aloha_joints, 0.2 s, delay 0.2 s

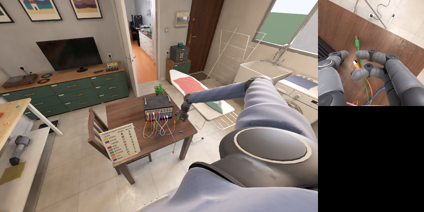R joints 59 71 -96 91 -46 -25 -89, 645 -677 804, 20 -20 -96, -95 -26 -15, 28, tips 0 -75 176, 15 -24 148, -15 -25 119. Torso joints 917. Base. Camera 125 -55 1737, 61 -39 -69, -54 -84 0
[1.028, 1.237, -1.682, 1.597, -0.797, -0.445, -1.552, 0.18, 0.000, -0.075, 0.176, 0.015, -0.024, 0.148, -0.015, -0.025, 0.119, 0.917, 0.000, 0.000, 0.000]

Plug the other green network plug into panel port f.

[1.001, 1.214, -1.689, 1.565, -0.760, -0.444, -1.564, 0.18, 0.000, -0.075, 0.176, 0.015, -0.026, 0.138, -0.015, -0.025, 0.119, 0.917, 0.000, 0.000, 0.000]
